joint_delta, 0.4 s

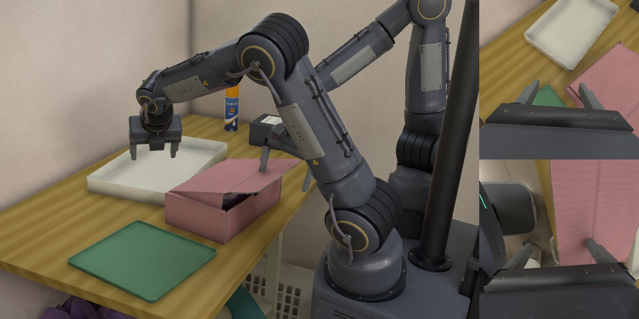R joints -67 25 -33 120 -13 42 -48, 347 -32 975, 18 1 -98, 98 4 18, 110. L joints -1 26 -1 90 9 39 -53, 587 170 1039, 43 -39 -81, -67 -74 0, 80. Torso joints 512. Base. Camera -207 1039 1504, 50 -78 -38, -83 -55 4

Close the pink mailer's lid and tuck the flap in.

R520472508393502626463499 L502668567348498548398500 B500500500
